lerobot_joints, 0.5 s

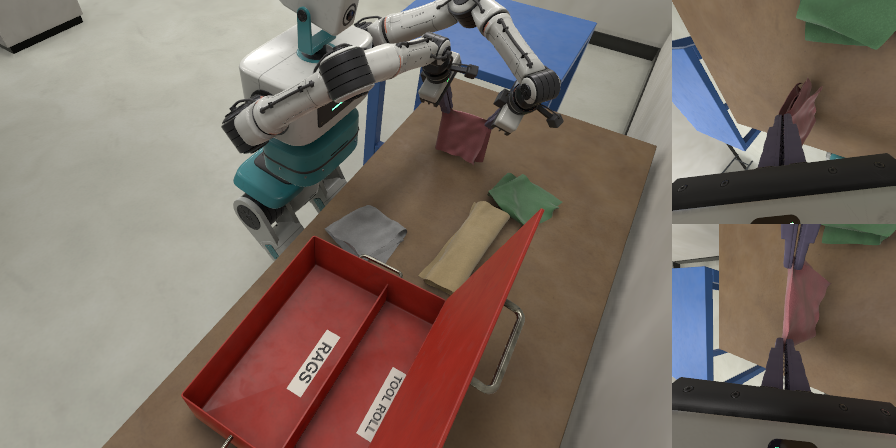R joints 131 -6 -104 91 130 -44 88, 330 235 157, 5 51 -86, 1 -86 -51, 4. L joints 124 12 -132 65 126 -114 -137, 459 242 157, -39 45 -80, 3 -86 -50, 3. Torso joints 286. Base. Camera 704 -803 904, -38 53 -76, 81 59 1
{"right_j1.pos": 130.9, "right_j2.pos": -6.5, "right_j3.pos": -104.0, "right_j4.pos": 91.3, "right_j5.pos": 130.4, "right_j6.pos": -43.7, "right_j7.pos": 87.7, "right_grip.pos": 3, "left_j1.pos": 123.9, "left_j2.pos": 11.6, "left_j3.pos": -131.8, "left_j4.pos": 65.3, "left_j5.pos": 126.5, "left_j6.pos": -114.4, "left_j7.pos": -136.9, "left_grip.pos": 2, "t1.pos": 285.9, "forward.pos": 0.0, "left.pos": 0.0, "turn_left.pos": 0.0}

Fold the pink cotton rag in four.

{"right_j1.pos": 130.8, "right_j2.pos": -5.2, "right_j3.pos": -105.3, "right_j4.pos": 94.1, "right_j5.pos": 129.2, "right_j6.pos": -42.6, "right_j7.pos": 88.4, "right_grip.pos": 2, "left_j1.pos": 122.1, "left_j2.pos": 10.5, "left_j3.pos": -130.8, "left_j4.pos": 64.8, "left_j5.pos": 126.8, "left_j6.pos": -113.4, "left_j7.pos": -135.5, "left_grip.pos": 2, "t1.pos": 285.9, "forward.pos": -0.1, "left.pos": 0.0, "turn_left.pos": 0.0}
